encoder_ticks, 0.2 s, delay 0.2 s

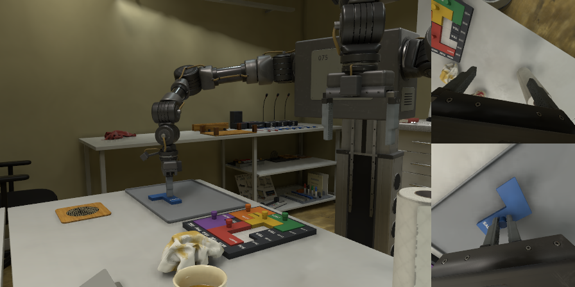R joints 84 52 -115 87 -60 -2 -24, 500 -447 781, 0 0 -100, -53 -85 0, 17. L joints 118 26 -122 89 -72 25 150, 578 259 1040, 0 0 -100, 0 100 0, 110. Torso joints 737. Camera 1250 557 1122, -69 -71 -13, -71 70 -2
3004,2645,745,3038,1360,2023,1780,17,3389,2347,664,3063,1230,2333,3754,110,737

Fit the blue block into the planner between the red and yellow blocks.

3013,2649,747,3046,1350,2025,1784,0,3389,2348,664,3063,1230,2332,3754,110,737
